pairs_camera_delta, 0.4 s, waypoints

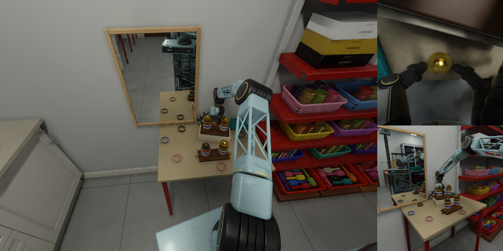R 208 -26 1334, -4 71 71, -100 0 -6, 52, tips 0 -39 176, 30 125 157, 0 37 178, -30 124 157. Base. Camera 955, 0 -71 -71

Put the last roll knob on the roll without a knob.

position x=+0 y=+0 z=+0 rotation rx=+0.0 ry=-0.4 rz=+0.4 grip=-29 thumb thumb_x=+0 thumb_y=+16 thumb_z=+0 index index_x=+0 index_y=+0 index_z=+0 middle middle_x=+0 middle_y=-15 middle_z=+0 ring ring_x=+0 ring_y=+0 ring_z=+0 | base forward=+0 left=+0 turn_left=+0.0
